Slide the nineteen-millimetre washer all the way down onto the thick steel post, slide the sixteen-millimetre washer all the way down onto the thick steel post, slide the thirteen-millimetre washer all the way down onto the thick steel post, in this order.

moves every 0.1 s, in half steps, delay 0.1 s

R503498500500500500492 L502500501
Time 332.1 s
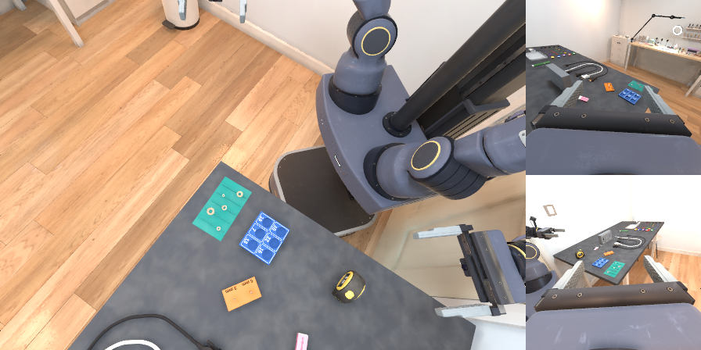C567 R487594374503514401400503497110e551544430 L582607252402515491490499600110e630532297

R501508486503502500500
R500520463511506498479
R500536436518510496500
R501548414524514495476
R501556404528516493500
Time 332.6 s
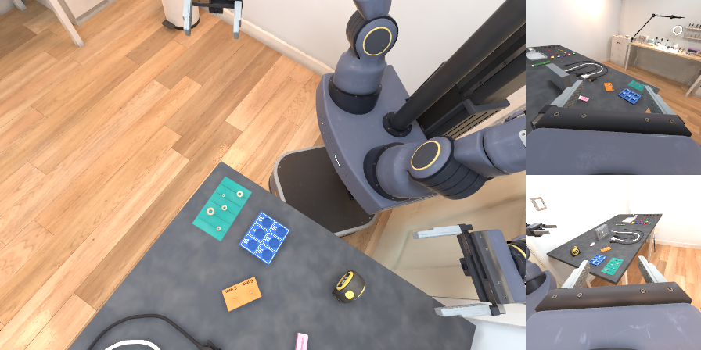C567 R486601362498524403400506504076e552542427 L582607252402515491490499600110e630532297

R501556404529516494487
R500558406529516494500
R499560403529516494487
R498560404529518494500
R499560403529518494487
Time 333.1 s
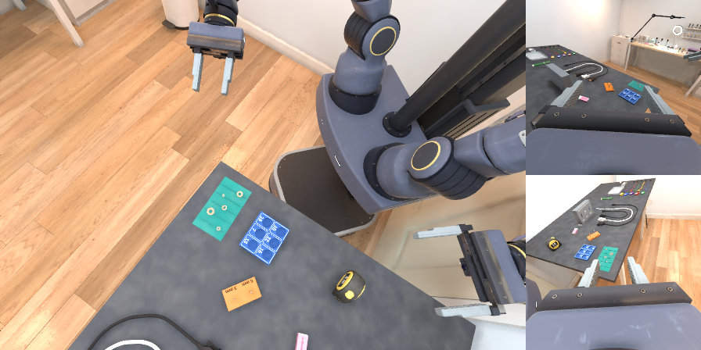C567 R486616337487548413402509520051e549541418 L582607252402515491490499600110e630532297

R500560406528516496500
R498564404529516494494
R497566406529516494500
R499564410526518495500
R500568408526518495500
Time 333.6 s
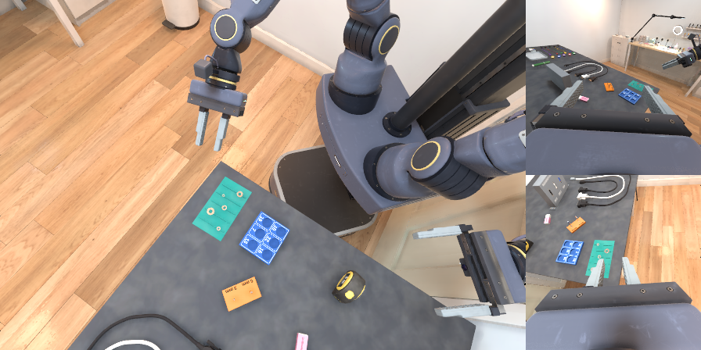C567 R485633313479569430406507535032e542543395 L582607252402515491490499600110e630532297

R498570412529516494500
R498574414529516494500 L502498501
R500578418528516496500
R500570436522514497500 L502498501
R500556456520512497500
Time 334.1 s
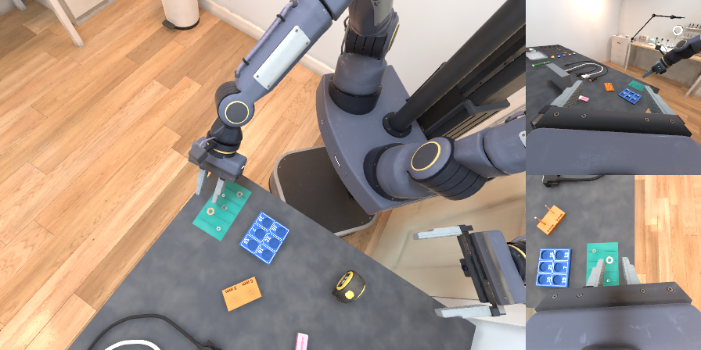C567 R485652291475584452412502548032e549554357 L582607252402515491490498600110e630532297

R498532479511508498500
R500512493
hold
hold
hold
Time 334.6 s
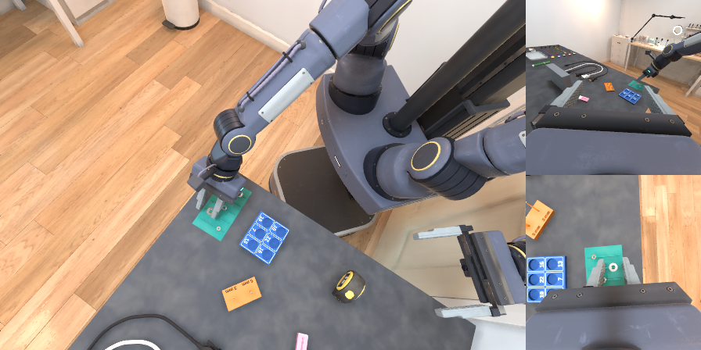C567 R485656289474587457414500551032e551558350 L582607252402515491490499600110e630532297

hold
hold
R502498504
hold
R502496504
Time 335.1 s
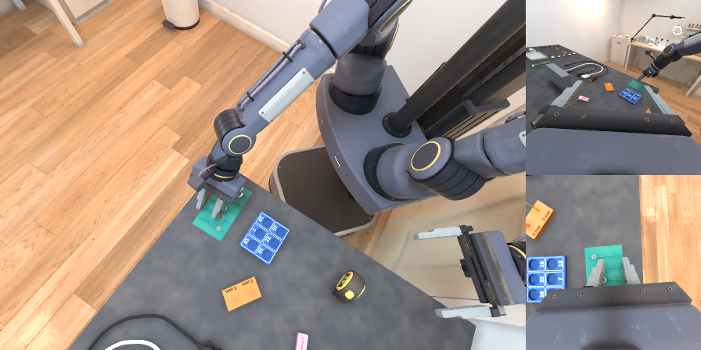C567 R485656289474586457414500551032e551558350 L582607252402515491490498600110e630532297

hold
hold
R520498493500500500497
R537498483
R541508481
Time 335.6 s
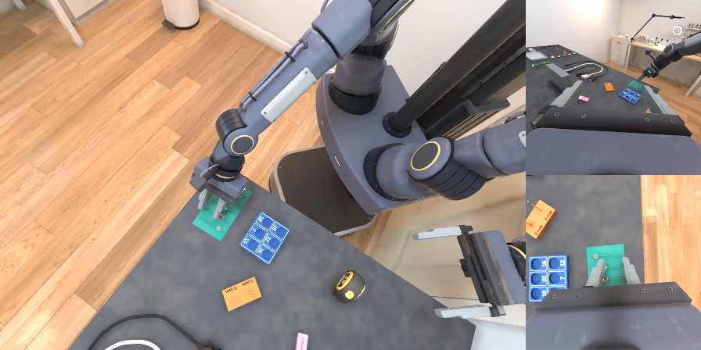C567 R488656287474586457414500551032e554558349 L582607252402515491490498600110e630532297

R527520490
R514518495
hold
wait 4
R500502503500500500497
R500506503
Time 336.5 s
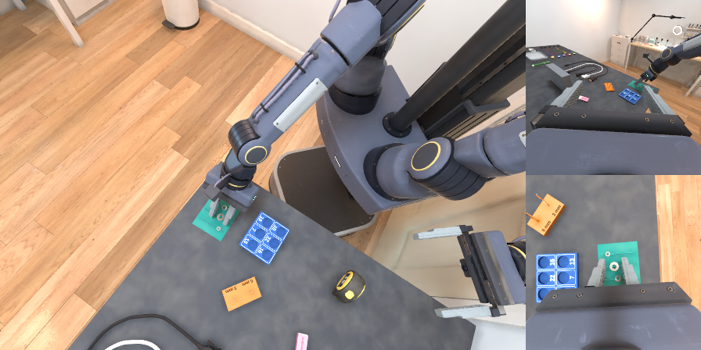C567 R492659285474587457414500551029e555559347 L582607252402515491490499600110e630532297

R500508503
R500508503
R502508501
R502506501
R502504501
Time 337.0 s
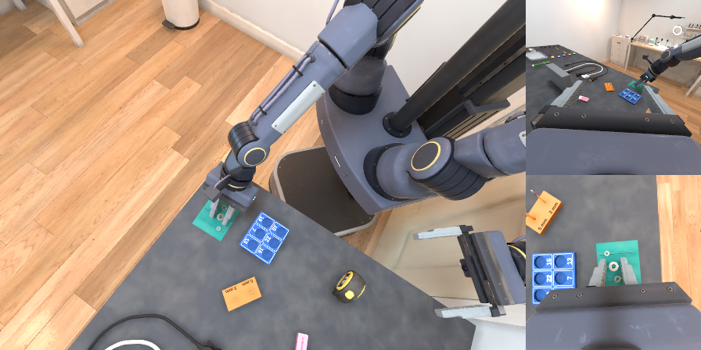C567 R492661285475587457414500551026e554560347 L582607252402515491490498600110e630532297

R500504503
R500504503
R502498501500500500497
hold
hold
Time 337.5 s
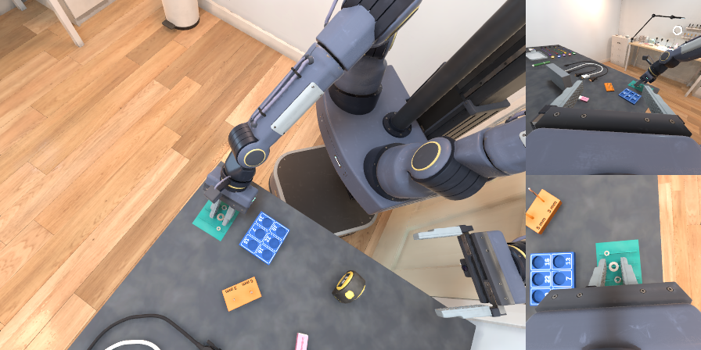C567 R492662285475587457414500551026e554560347 L582607252402515491490498600110e630532297

hold
R500498503
hold
hold
hold
R502500501500500500497
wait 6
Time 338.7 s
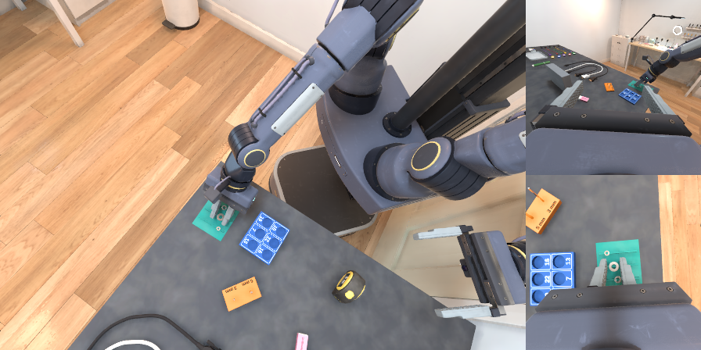C567 R492662285475587457414500551022e554560347 L582607252402515491490499600110e630532297

R499500502500500500497
hold
R499500502500500500497
hold
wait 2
R500492503
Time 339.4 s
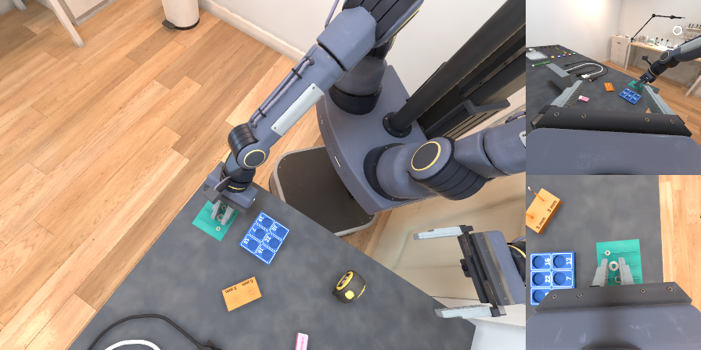C567 R492662285475587457414500551018e554560347 L582607252402515491490498600110e630532297

R500482503
R500470503
R500464503
R502472501
R502486501
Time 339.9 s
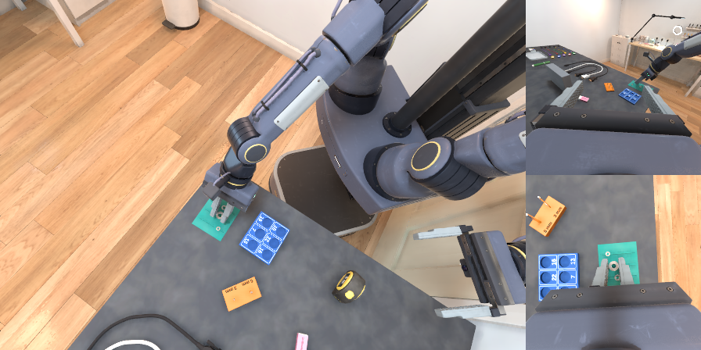C567 R492656285475587457414500551018e557557348 L582607252402515491490499600110e630532297

hold
hold
R510482480499494502495
R522466457499488502500
R537458426500482500500
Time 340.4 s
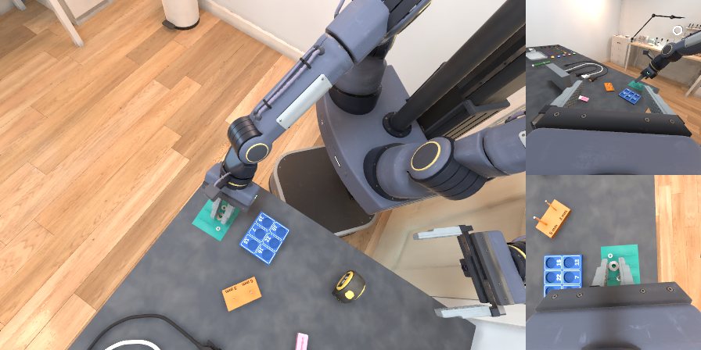C567 R494652281476587456412500547018e558557347 L582607252402515491490498600110e630532297

R545466409500478500500
R550478395500476500504
R551490394498476499500
R552500392497476500500
R549510400497476500500
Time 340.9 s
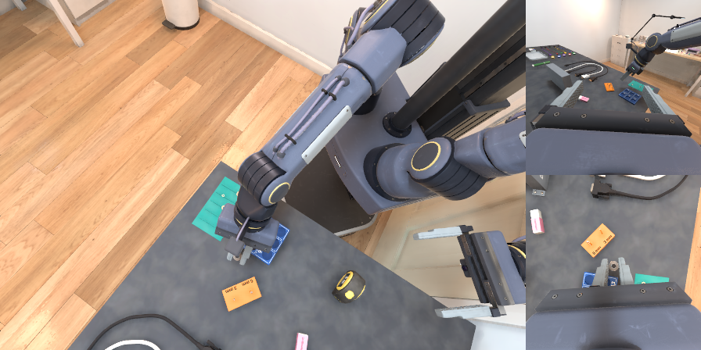C567 R506648255486587452404500529018e562567337 L582607252402515491490499600110e630532297

R538518421498480499500
R525520449498486499500
R513512475
hold
hold
